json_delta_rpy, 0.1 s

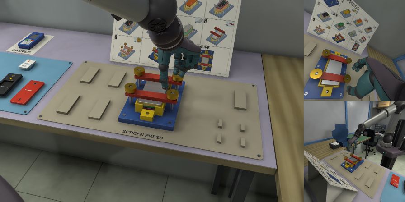R 559 32 126, 0 1 -100, 99 17 0, 52, tips 15 14 124, 23 81 125, 6 81 125, -10 40 66, -21 39 59. Camera 105 -317 503, 58 53 -62, 68 -73 2

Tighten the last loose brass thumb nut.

{"arm": {"position": {"x": -10.1, "y": -5.2, "z": 12.0}, "grip": 0.63}}
